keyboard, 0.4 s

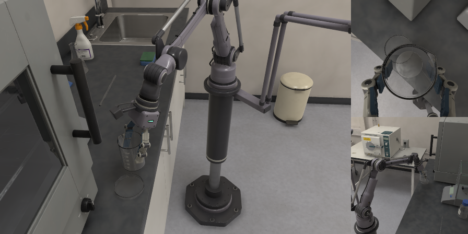R -142 588 592, -33 91 -23, -58 0 82, 69. Camera 695, -2 62 78, 100 3 0

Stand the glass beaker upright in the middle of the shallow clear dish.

> d3 f20 s34 q2 x12
